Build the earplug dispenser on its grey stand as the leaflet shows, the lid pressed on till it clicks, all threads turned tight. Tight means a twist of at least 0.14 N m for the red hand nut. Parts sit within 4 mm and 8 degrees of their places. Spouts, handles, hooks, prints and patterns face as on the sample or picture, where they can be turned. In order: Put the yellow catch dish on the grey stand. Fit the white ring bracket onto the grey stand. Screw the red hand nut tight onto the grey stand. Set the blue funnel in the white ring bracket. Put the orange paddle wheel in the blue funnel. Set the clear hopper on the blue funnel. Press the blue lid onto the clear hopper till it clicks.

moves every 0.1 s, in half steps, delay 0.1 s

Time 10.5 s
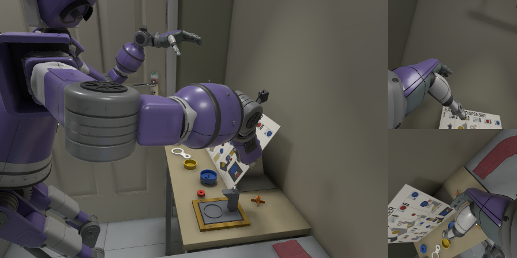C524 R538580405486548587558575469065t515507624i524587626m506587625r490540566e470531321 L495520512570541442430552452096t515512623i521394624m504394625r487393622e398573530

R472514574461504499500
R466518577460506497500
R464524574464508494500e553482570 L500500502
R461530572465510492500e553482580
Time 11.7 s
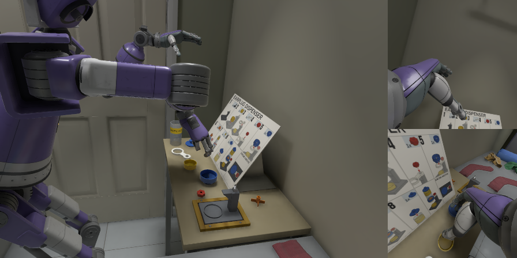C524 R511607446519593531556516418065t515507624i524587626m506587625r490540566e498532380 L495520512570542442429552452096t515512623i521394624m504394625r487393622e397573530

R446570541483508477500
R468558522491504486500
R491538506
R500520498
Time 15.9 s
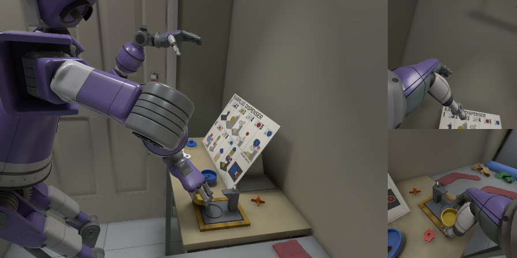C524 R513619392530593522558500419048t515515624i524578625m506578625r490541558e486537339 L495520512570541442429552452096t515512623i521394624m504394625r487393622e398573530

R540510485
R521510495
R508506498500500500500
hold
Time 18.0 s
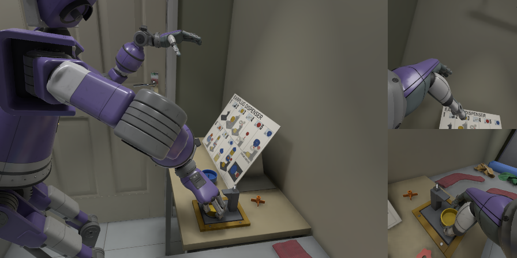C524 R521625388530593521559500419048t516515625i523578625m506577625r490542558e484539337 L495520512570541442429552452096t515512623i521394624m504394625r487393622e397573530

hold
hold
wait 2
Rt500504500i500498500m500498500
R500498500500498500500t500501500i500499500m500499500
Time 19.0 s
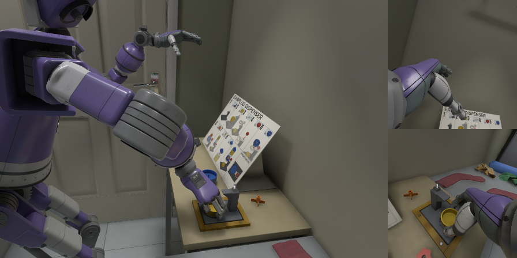C524 R521624388529593522560500420051t515514625i523580625m506579625r490542558e484539337 L495520512570541442429552452096t515512623i521394624m504394625r487393622e397573530

Rt500494500i500506500m500506500r500499502
Rr500499505
Rm500504500r500499506
R500498500r500499505
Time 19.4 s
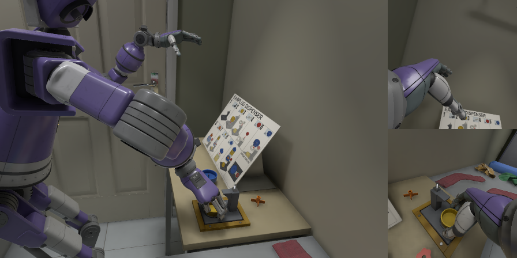C524 R521624388529593522560500420062t515508625i523586625m506585625r490541561e484539337 L495520512570541442429552452096t515512623i521394624m504394625r487393622e397573530

R500484500r500499503
R494468501t500498500i500502500m500502500r500499502
R468466513497498505500
R443474529494496508500i500501500r500500501
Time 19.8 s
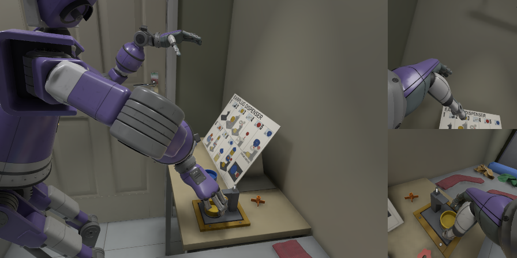C524 R520620388529593522560500420065t515507625i524587625m506587625r490540565e483538335 L495520512570541442429552452096t515512623i521394624m504394625r487393622e397573530

R441484563492494510500
R451494591492494510500
R465500607490494510500e557510614
R474500611491494512500e548506622
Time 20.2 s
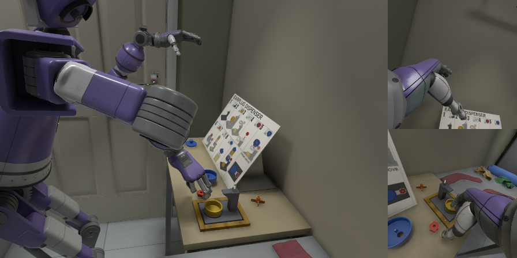C524 R508617402522596517563500422067t515506625i524588625m506588625r490540566e489539345 L495520512570542442429552452096t515512623i521394624m504394625r487393622e397573530

R479498616491494512500
R481500615492494510500
R483500615492494510500
R485500614492494510500
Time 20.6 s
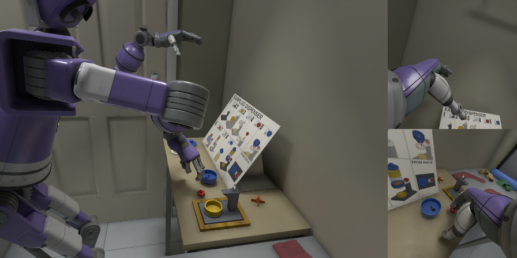C524 R504617426514598511566500425067t515506625i524588625m506588625r490540566e497541371 L495520512570542442429552452096t515512623i521394624m504394625r487393622e398573530

R486500616490494510500e495496622
R485500614490494510500e487486622
R487500614492494510500e477492616
R487504612492494510500
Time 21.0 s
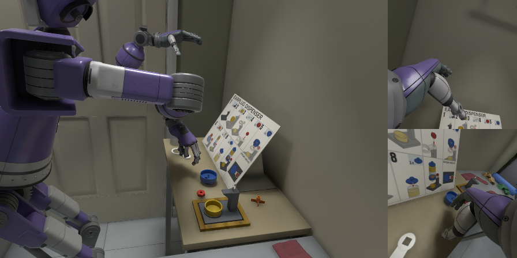C524 R500617449505600504569499428067t515506625i524588625m506588625r490540566e496541397 L495520512570542442429552452096t515512623i521394624m504394625r487393622e397573530

R487510604494494508500
R489518589497496505500
R494524563498498502500
R496528538
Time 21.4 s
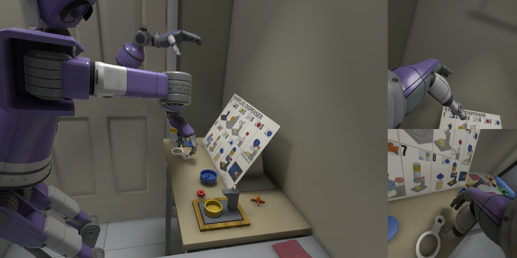C524 R497620470500600500572500430067t515506625i524588625m506588625r490540566e488544418 L495520512570542442429552452096t515512623i521394624m504394625r487393622e398573530

R499522515
R501512504
hold
R500502500
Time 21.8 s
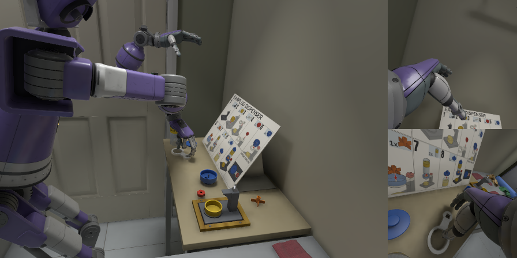C524 R497624473500600500572500430067t515506625i524588625m506588625r490540566e484547423 L495520512570541442429552452096t515512623i521394624m504394625r487393622e398573530

hold
hold
hold
R502508500
R502518500
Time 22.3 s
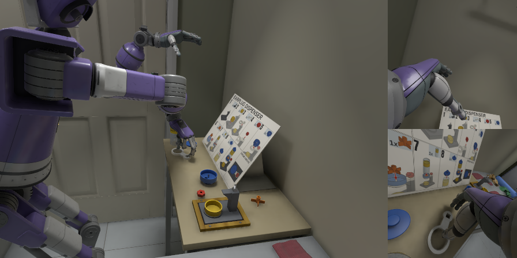C524 R497625473500600500572500430067t515506625i524588625m506588625r490540566e484547423 L495520512570541442429552452096t515512623i521394624m504394625r487393622e397573530

R502524500
R500524500t500502500i500497500m500497500
R500516500t500507500i500492500m500492500
Rt500511500i500489500m500489500
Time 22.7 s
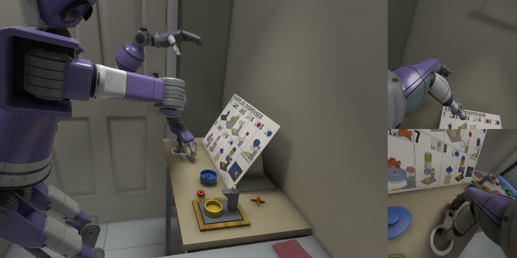C524 R497629473500600500572500430064t515507625i523586625m506586625r490540566e483550423 L495520512570541442429552452096t515512623i521394624m504394625r487393622e397573530

R500502500t500501500i500499500m500499500
Rt500505500i500498500m500498500r500500499
Rt500509499i500496500m500497499r500500497
Rt500511499i500494500m500494499
Rt500511498i499493499m500493499r500500497
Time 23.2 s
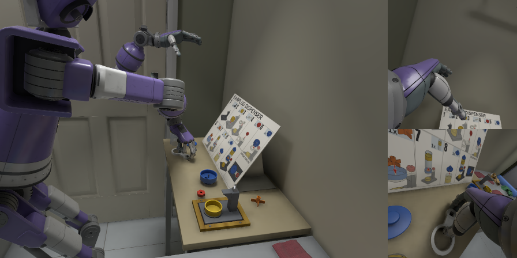C524 R497629473500600500572500430051t515514625i524580626m506580625r490540565e483550423 L495520512570541442429552452096t515512623i521394624m504394625r487393622e398573530

Rt501511499i499492499m500493499r500500497
hold
Rr500500497
R500498500t501513498i499494499
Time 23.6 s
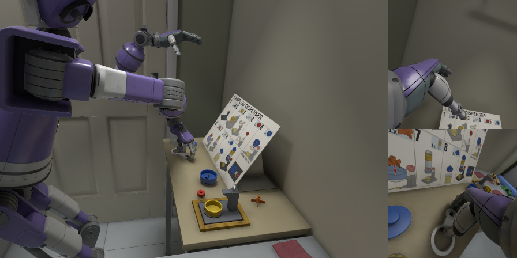C524 R497629473500600500572500430050t515514625i524578625m506578625r490540561e483550423 L495520512570541442429552452096t515512623i521394624m504394625r487393622e397573530

R501486496500494500500r500501497
R506470488500488500500
R516454463500482500500
R527450438500476500500t501512499r500501499
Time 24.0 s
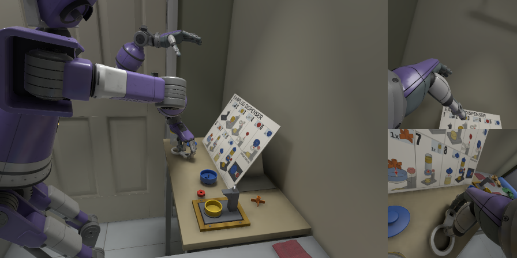C524 R498626472500600500575500433049t515514624i524578625m506578625r490541558e485548421 L495520512570541442429552452096t515512623i521394624m504394625r487393622e397573530

R537452420500470500500
R541458411500468500500
R542464404500466500500r500501499
R541468402498466500500
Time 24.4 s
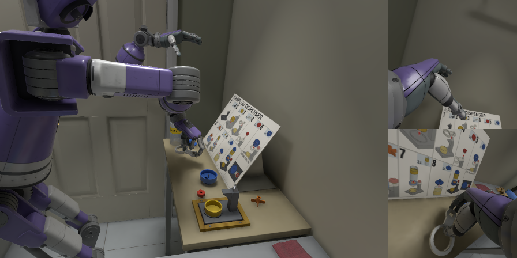C524 R505616456500600500587500450050t515514624i524578625m506578625r490542557e495537402 L495520512570541442429552452096t515512623i521394624m504394625r487393622e397573530

R543470400498466500500
R545470399500468500500
R543470400500468502500
R543470400498466500500
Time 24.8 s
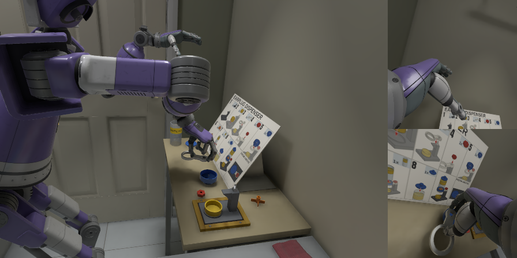C524 R514610436500600500596500473049t515514624i524578625m506578625r490543556e498528376 L495520512570541442429552452096t515512623i521394624m504394625r487393622e397573530

R542472404498466500500
R543472402500468500500e446498361
R545474399500468500500e431516362
R543476402500468500500e423524378
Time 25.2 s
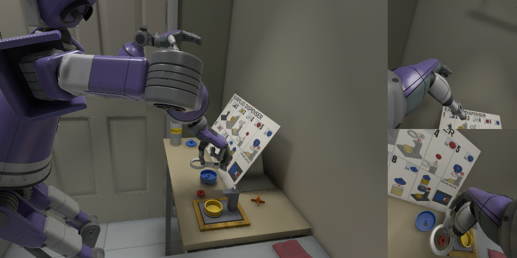C524 R523604415500600500600500497049t516514624i524578625m506578625r490543556e490524347 L495520512570541442429552452096t515512623i521394624m504394625r487393622e398573530

R542478406500472500500e427516404
R535488418500478500500
R526502436500486500500
R519508459
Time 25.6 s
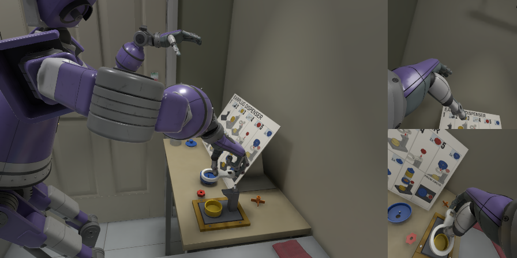C524 R531600396500600500598500517049t516514624i524578625m506578625r490543556e475528326 L495520512570541442429552452096t515512623i521394624m504394625r487393622e397573530

R511512477
R503508493
hold
hold
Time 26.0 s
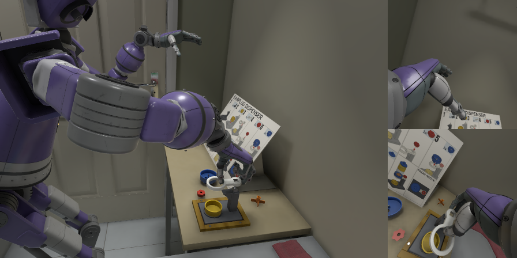C524 R534601390500600500598500520049t516514624i524578625m506578625r490543556e472529323 L495520512570541442429552452096t515512623i521394624m504394625r487393622e398573530

hold
R500502500
hold
hold
hold
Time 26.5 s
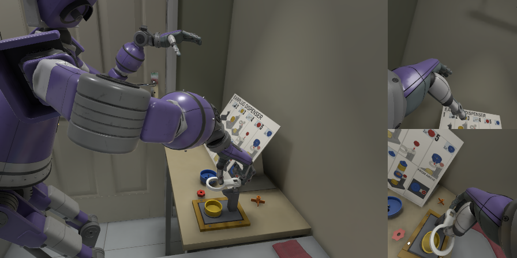C524 R534602390500600500598500520049t516514624i524578625m506578625r490543556e472529323 L495520512570541442429552452096t515512623i521394624m504394625r487393622e398573530

R500500502498498500500
R500502502496496501500
R502506502496496501500
R502510502
R500512502
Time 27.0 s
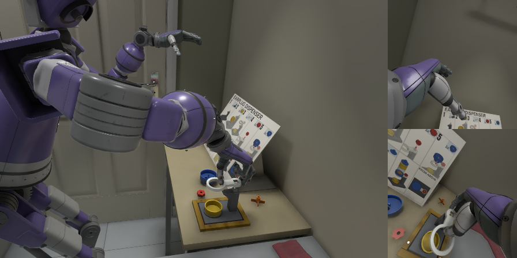C524 R534602390499600498598501522049t516514624i524578625m506578625r490543556e473529324 L495520512570541442429552452096t515512623i521394624m504394625r487393622e398573530

R498512500t500512499
R500512500
R500510500
R500510500
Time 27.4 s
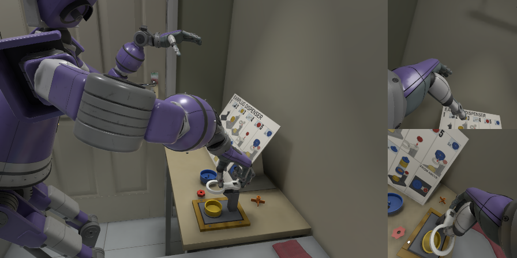C524 R534605390499600498598501522050t515514625i524578625m506578625r490543556e474530325 L495520512570541442429552452096t515512623i521394624m504394625r487393622e398573530

R500512500
R500512500
R500510500
R500508500
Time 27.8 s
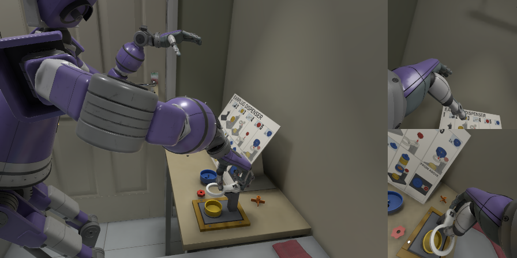C524 R534607390499600498598501522050t515514625i523578625m506578625r490543556e474530325 L495520512570541442429552452096t515512623i521394624m504394625r487393622e398573530

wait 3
Rt500506500i500497500m500497500
R500500500t500499500i500499500m500499500
Ri500501500m500501500
R500500500t500499500i500502500m500502500
Rt500499500i500503500m500503500
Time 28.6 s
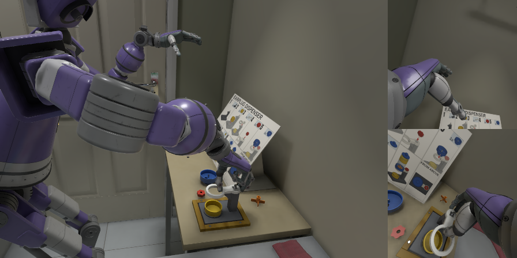C524 R534608390499600498598501522053t515512625i524579625m506579625r490543556e475530325 L495520512570541442429552452096t515512623i521394624m504394625r487393622e398573530

Rt500498500i500503500m500503500
Rt500494500i500506500m500507500r500499504
Rt500495500r500498506
Ri500504500r500497507
R500498500r500499505
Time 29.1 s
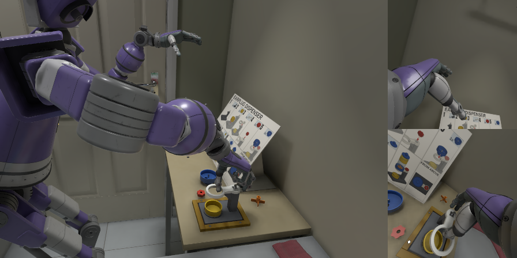C524 R534608390499600498598501522064t515507625i524586625m506586625r490541559e475530325 L495520512570541442429552452096t515512623i521394624m504394625r487393622e398573530

R500484500r500500504
R498470502500496500500t500502500i500497500m500497500
R490468509500486500500t500507500i500491500m500492500
R477476517500476500500t500510500i500488500m500488500r500500501
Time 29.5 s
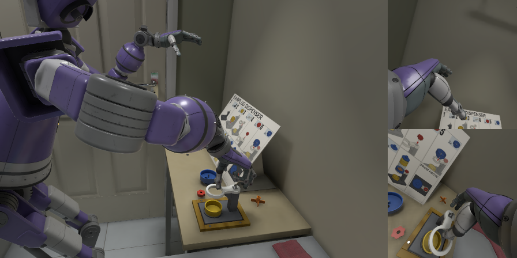C524 R534604391499600498597501524063t515507625i524585625m506585625r490540565e473530324 L495520512570541442429552452096t515512623i521394624m504394625r487393622e398573530

R467484528502468500500t500510500i500494500m501490500
R459492536502464500500t500508500i500495500
R456498539502462500500t500503500i500497500m500498500
R456502541500462500500t500499500i500499500
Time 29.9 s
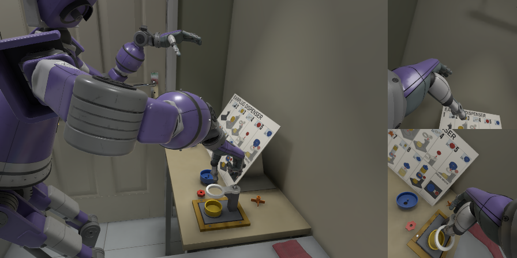C524 R528601396500600499590500543043t515518625i524576625m507574625r490540566e471530322 L495520512570541442429552452096t515512623i521394624m504394625r487393622e398573530

R458510538500464502500t500504499i500497500m500497499r500500499
R459520536502466502500t500502500i500499500m500499500r499500500
R462536531502470502500t500505499i500498500m500498500r500500499
R467550528502476500500t500499500i500501500m500501500r500500501
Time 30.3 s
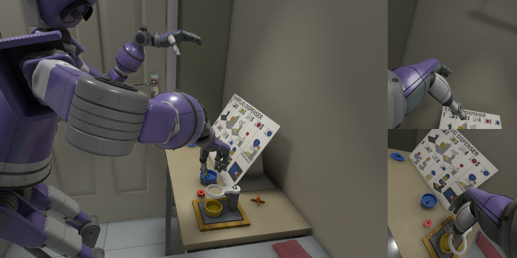C524 R518603404500600499576500565037t515521624i524573625m506572625r490540566e472530323 L495520512570541442429552452096t515512623i521394624m504394625r487393622e398573530

R478564519500486500500t500499500m500501500
R487572513
R493564506
R497548503
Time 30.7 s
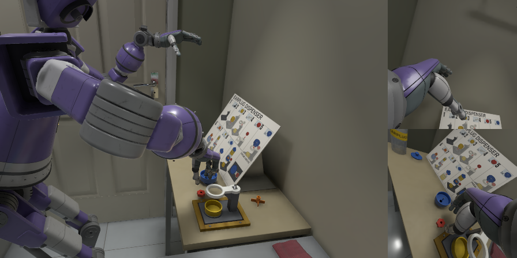C524 R513616409500600499568500573038t515520624i524574625m506573625r490540567e476533327 L495520512570542442429552452096t515512623i521394624m504394625r487393622e398573530

R500526500
R500512500
hold
R500502500
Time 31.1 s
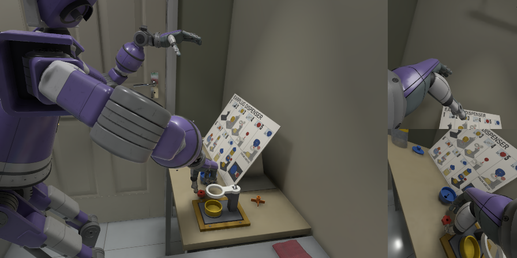C524 R513623409500600500568500573038t515520624i524574625m506573625r490540567e478536329 L495520512570541442429552452096t515512623i521394624m504394625r487393622e398573530

hold
hold
hold
R500510500
R500520500
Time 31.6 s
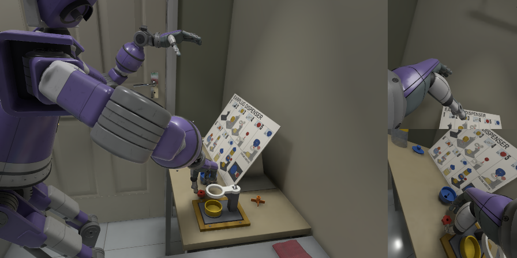C524 R513623409500600500568500573038t515520624i524574625m506573625r490540567e478536329 L495520512570541442429552452096t515512623i521394624m504394625r487393622e398573530

R500528500
R500526500t500503500i500497500m500498500
R500518500t500508500i500492500m500492500
R500508500t500506500i500493500m500494500
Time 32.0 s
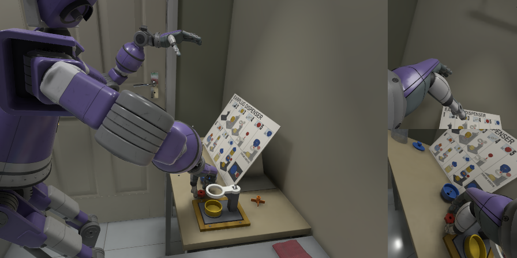C524 R513628409500600500568500573035t515522624i524572625m506572625r490540567e479538331 L495520512570541442429552452096t515512623i521394624m504394625r487393622e398573530

R500502500t500505499i500498499m500498499r500500499
Rt500501500i500498500m500498500
Rt500499500i500495500m500496500
Ri500496500
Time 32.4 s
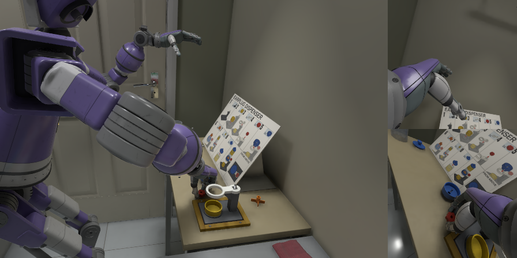C524 R513629409500600500568500573026t515527624i524567625m506567625r490540566e479539331 L495520512570541442429552452096t515512623i521394624m504394625r487393622e398573530

Rt500501500i499500500m500501500
Rt501508498i499500499m500500499r500500499
Rt501513497i499497499m500498499r500500497
Rt501513497i500494499m500494498
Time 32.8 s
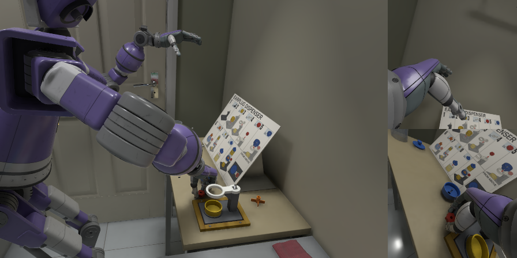C524 R513629409500600500568500573025t515526624i523566625m506566625r490540565e479539331 L495520512570541442429552452096t515512623i521394624m504394625r487393622e398573530

Rr500500497
R500490500500506500500i499493498m500493498r500500497
R500474500500510500500
R503452497502518500500r500500497
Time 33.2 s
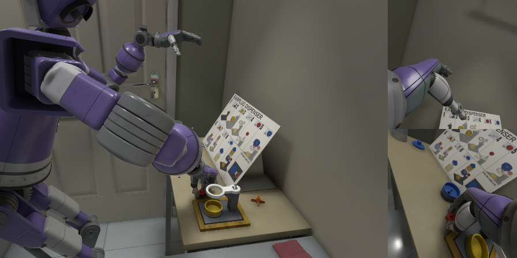C524 R513627409500600500570500571022t515528624i524565625m507565625r490540561e479538330 L495520512570541442429552452096t515512623i521394624m504394625r487393622e398573530

R507436494500524500500
R516426488500530502500m499495498r500501497
R525424484500532500500
R539430473500536500500
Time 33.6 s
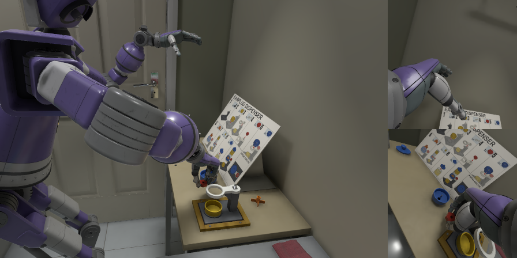C524 R515616408500600500580500560022t515528624i524565625m506565625r490541558e476535327 L495520512570541442429552452096t515512623i521394624m504394625r487393622e398573530

R547440465500534500500m500495498r500501499
R556452458500534500500
R562464455500534500500
R560474458500530500500
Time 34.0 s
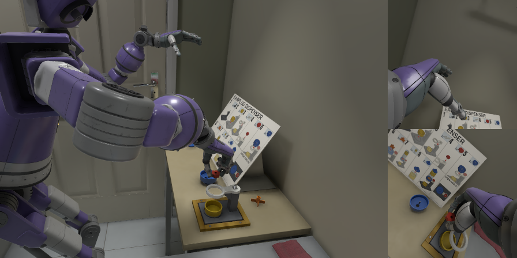C524 R524603400500600501593500538022t515528624i524565625m506565625r490542557e473532324 L495520512570541442429552452096t515512623i521394624m504394625r487393622e398573530

R553484461498524500500
R540496470498514500500
R530508479
R516512490
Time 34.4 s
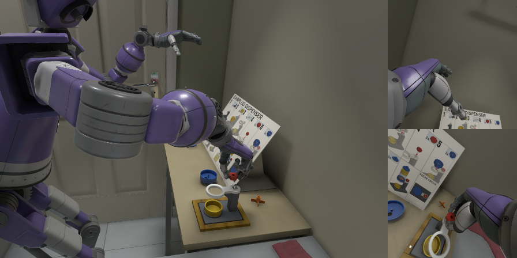C524 R535599392500600500598500521022t515528624i524565625m506565625r490542556e473532324 L495520512570541442429552452096t515512623i521394624m504394625r487393622e398573530

R505508497t499512497r500501499
hold
R498502498
hold
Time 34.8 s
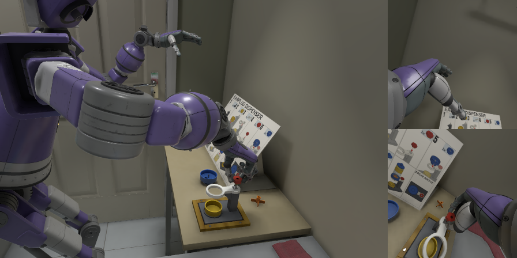C524 R537601391500600500598500521022t514528624i524565625m506565625r490543556e474532324 L495520512570541442429552452096t515512623i521394624m504394625r487393622e398573530

R500502500
hold
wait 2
R498502500
R496504501
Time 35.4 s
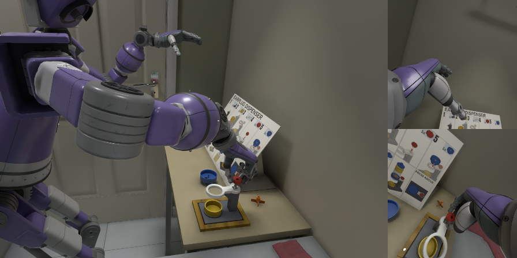C524 R537601391500600500598500521022t514528624i524565625m506565625r490543556e474532324 L495520512570541442429552452096t515512623i521394624m504394625r487393622e398573530

R496508501
R498508500t502511497
R500508500
R500508500
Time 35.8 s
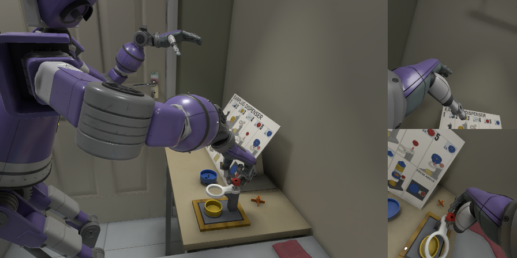C524 R537602391500600500598500521022t514528624i524565625m506565625r490543556e474532324 L495520512570541442429552452096t515512623i521394624m504394625r487393622e398573530

R500510500
R500510500
hold
hold
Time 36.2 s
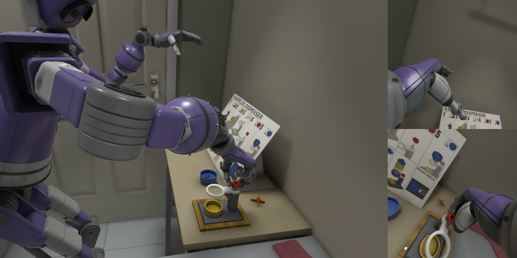C524 R537604391500600500598500521022t515528624i524565625m506565625r490543556e474533325 L495520512570541442429552452096t515512623i521394624m504394625r487393622e398573530

R500502502500512500500t501515496i499493499m500493498r500500501
R500502502500524500500t502525491i499488496m500489495
R500502500500540500500t504532487i498485495m500485494e519498518
R500502500500554500500
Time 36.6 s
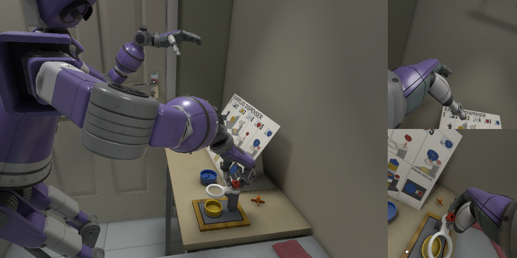C524 R537604391500600500600500509021t514529624i524564625m506565624r490543556e475533326 L495520512570541442429552452096t515512623i521394624m504394625r487393622e398573530

R500502502500578500500t505532487m499485494
R500502502500598500500r500500499e554502568
R500502500500608500500i497485495
R500502500498612500500
